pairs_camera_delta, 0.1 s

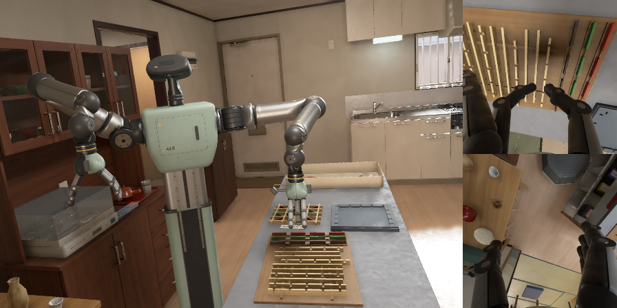R -435 140 1189, 11 97 20, 97 -15 20, 126, tips 0 -75 145, 23 74 147, 0 74 147, -23 74 147. L 250 245 1376, 9 99 10, 21 -12 97, 12, tips 0 16 145, 23 -101 131, 0 -14 146, -23 -101 131. Base. Camera 687, -11 -97 -20

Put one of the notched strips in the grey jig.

R: position x=+0 y=+0 z=+0 rotation rx=-0.1 ry=+0.0 rz=+0.0 | L: position x=+1 y=+6 z=+3 grip=+1 thumb thumb_x=+0 thumb_y=+0 thumb_z=+0 index index_x=+0 index_y=-2 index_z=-2 middle middle_x=+0 middle_y=+0 middle_z=+0 ring ring_x=+0 ring_y=-2 ring_z=-2 | base forward=+0 left=+0 turn_left=+0.0
